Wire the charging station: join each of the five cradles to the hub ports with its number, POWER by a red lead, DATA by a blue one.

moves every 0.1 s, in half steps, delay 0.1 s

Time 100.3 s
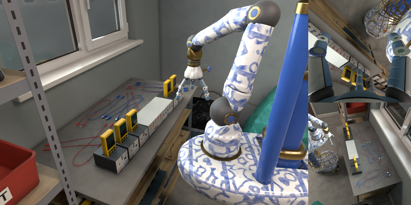C528 R545620495499600500486500401142t500418647i571541647m429541647e586524434

hold
B500500495
B500500482
B500500465
B500500449
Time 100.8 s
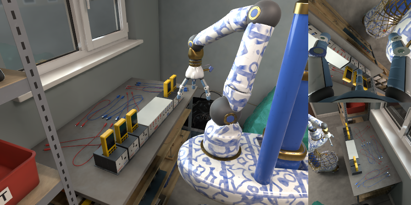C528 R549620497499600500480500402142t500418647i571541647m429541647e587524433

B500500439
B500500434
B500500436
B500500442
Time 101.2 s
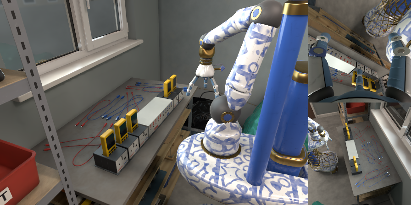C528 R564620501499600500462500407142t500418647i571541647m429541647e589524431

B500500453
B500500468
B500500486
hold
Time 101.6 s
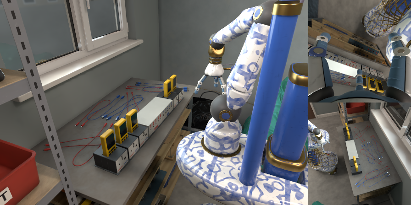C528 R572620502499600500453500412142t500418647i571541647m429541647e590524430

hold
Rt500503499i496498500m504498500 B500500499
Rt500509502i483490505m514492504
Rt500510502i476486506m515491504
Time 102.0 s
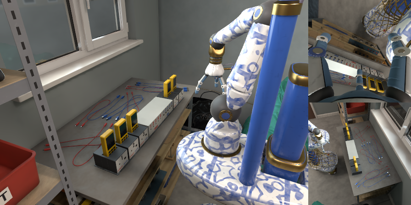C528 R572620502499600500453500412137t500422647i565538648m434538648e590524430

Rt500512502i476486504m515491502
Rt500509501i476486501m511494500
Rt500509500i476486498m509495499
Rt500509499i476486496m509495498
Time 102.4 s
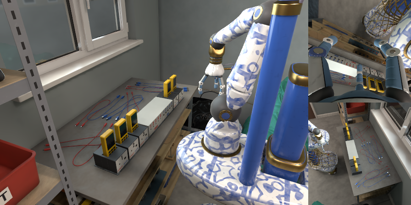C528 R572620502499600500453500412093t500435649i535520652m450529650e590524430

Rt500510499i477487494m508495498
Rt500511498i478487491m508495497
Ri479488489m505497498
Ri480489487
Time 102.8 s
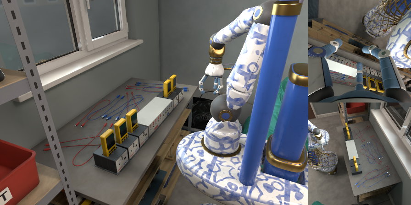C528 R572620502499600500453500412056t500448647i508505643m460523647e590524430

Ri482489485
R497500500500502500500i483490484
R485504505499514498500i486492483
R468508512497526497500i490494485
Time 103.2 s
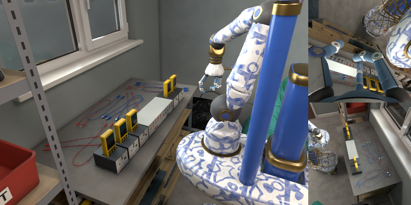C528 R571620502500600500449500414058t500449647i487492625m461523646e588523431

R448512516496542495500i494497488
R433518518495554497500i497498490
R426518521495560497500i499499491
R424518525495562497500i500500491
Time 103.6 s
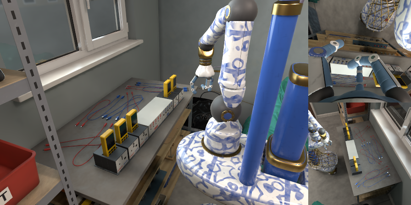C528 R558624506502600495421499439063t500449647i481489610m461523646e558521438

R424522525493564498500t500506498i500500492
R427524526493566501500t500504498i500500492
R427522523493566501500t500503498i501501492
R426520521493564501500t500502498i501501493e425540530
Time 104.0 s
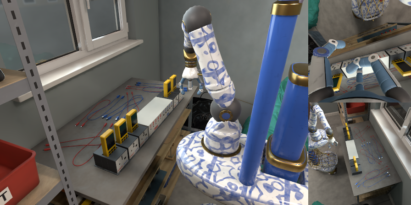C528 R542628511500599489401498484060t500453645i481489600m461523646e532529446

R423520521491564502500t500503498e434542528
R426520521493564504500t500504498e446540526
R429520522494564505500t500504497e453536522
R428520520492566507500t500504497e460532518
